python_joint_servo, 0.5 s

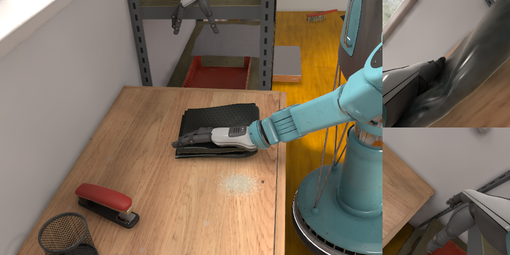R joints 87 5 -80 83 42 -88 75, 566 42 961, 0 0 -100, 100 0 0, 96, tips 15 -12 123, 21 106 124, 4 106 125. L joints 55 77 -98 109 -36 -39 122, 467 392 771, 39 0 -92, -92 -2 -39, 29, tips 56 -103 75, 26 -141 99, 4 -152 103. Torso joints 281. Camera 333 1090 1411, 20 -78 -60, -98 -20 -8
right.servo_j([1.524, 0.081, -1.395, 1.453, 0.731, -1.541, 1.307])
right.gripper.move(0.096)
right.move_thumb(0.015, -0.012, 0.123)
right.move_index(0.021, 0.106, 0.124)
right.move_middle(0.004, 0.106, 0.125)
left.servo_j([0.957, 1.336, -1.712, 1.895, -0.626, -0.685, 2.134])
left.gripper.move(0.029)
left.move_thumb(0.056, -0.103, 0.075)
left.move_index(0.026, -0.141, 0.099)
left.move_middle(0.004, -0.152, 0.103)
torso.move(0.281)

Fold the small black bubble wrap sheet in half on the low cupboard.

left.servo_j([1.029, 1.544, -1.667, 2.140, -0.416, -0.654, 1.928])
left.move_thumb(0.055, -0.104, 0.075)
left.move_index(0.027, -0.144, 0.097)
left.move_middle(0.004, -0.153, 0.103)
